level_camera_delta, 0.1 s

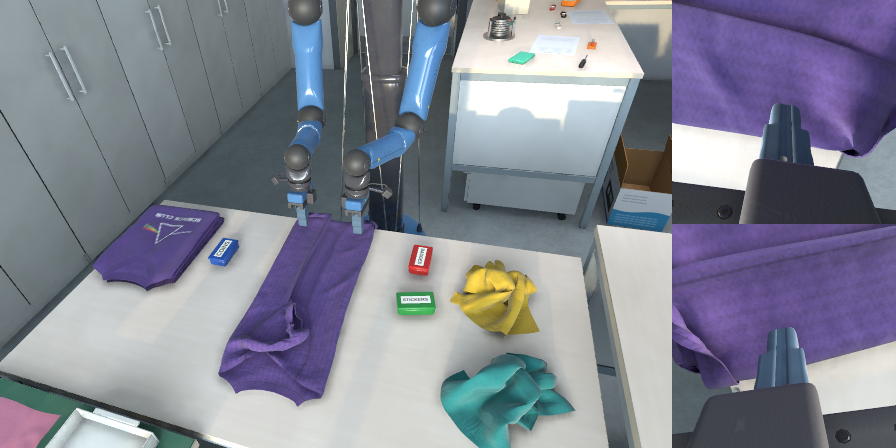R -175 867 1096, -4 99 -11, -31 -12 -94, 0. L -3 867 1041, -3 99 -11, 31 12 94, 0. Base. Camera 1713, -5 63 78, 100 8 0

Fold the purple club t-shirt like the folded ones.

R501505499 L500505499 B500500500
